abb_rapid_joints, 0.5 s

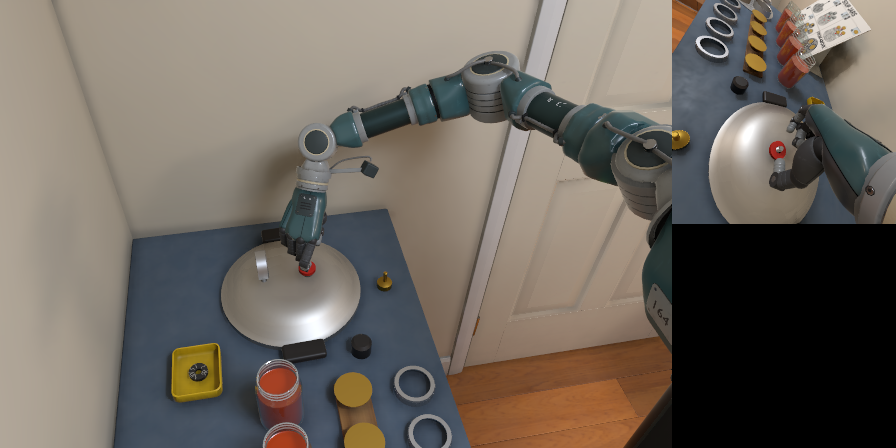R joints 56 75 -74 73 126 -61 -84, 490 -425 96, 0 0 -100, 43 90 0, 29, tips 16 17 107, 16 77 108, 6 44 74, -10 40 66, -21 39 60. Torso joints 772. Base. Camera 584 342 944, -13 -70 -70, -98 18 0
MoveAbsJ [56.3,74.7,-74.1,72.8,125.6,-61.3,-83.5], vmax, fine, tool0;
g_MoveTo 28.9;
Set_thumb [16.0,16.6,106.8];
Set_index [16.1,77.1,108.2];
Set_middle [6.2,43.8,74.3];
Set_ring [-9.8,40.4,65.6];
Set_little [-21.2,39.1,59.6];
Set_torso [772.0];
Set_base [0.0,0.0,0.0];

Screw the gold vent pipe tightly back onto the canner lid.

MoveAbsJ [46.2,90.3,-75.6,92.1,132.7,-49.7,-88.2], vmax, fine, tool0;
Set_index [16.1,77.2,108.1];
Set_middle [6.2,43.8,74.4];
Set_ring [-9.8,40.4,65.5];
Set_little [-20.9,39.0,59.6];
